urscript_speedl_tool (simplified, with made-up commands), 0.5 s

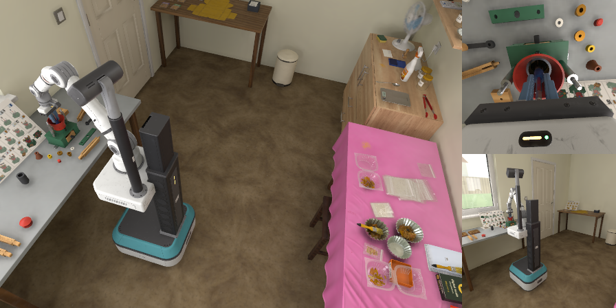R -962 1283 1279, 1 100 0, -28 0 -96, 18. Base. Camera 1441, 6 77 64, 100 -7 0

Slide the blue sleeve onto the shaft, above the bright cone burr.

speedl(in_tool([0.000, 0.000, 0.000, 0.00, 0.00, 0.00]), a=5)
rq_move(182)
set_base([0.000, 0.000, 0.000])
